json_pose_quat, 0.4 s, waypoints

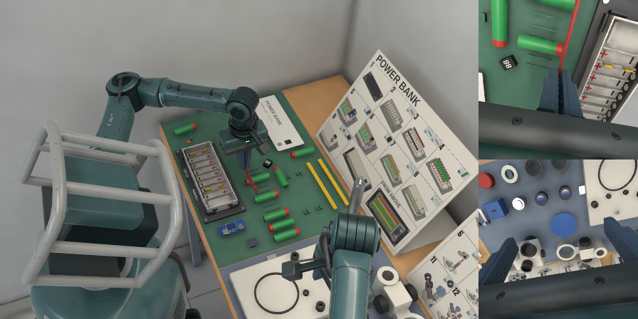R 376 -178 270, 0 0 -100, 0 100 0, 110. L 408 328 69, 1 0 -100, -100 0 -1, 3. Base. Camera 85 -511 1125, 23 61 -76, 93 -36 -1
{"right": {"position": [0.376, -0.178, 0.270], "rotation": [0.000, 0.000, -1.000, 0.000], "gripper": 0.110}, "left": {"position": [0.408, 0.328, 0.069], "rotation": [0.005, -0.707, 0.707, -0.002], "gripper": 0.003}, "base": [0.000, 0.000, 0.000]}

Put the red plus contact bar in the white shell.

{"left": {"position": [0.358, 0.371, 0.066], "rotation": [0.003, -0.707, 0.707, -0.001], "gripper": 0.000}}
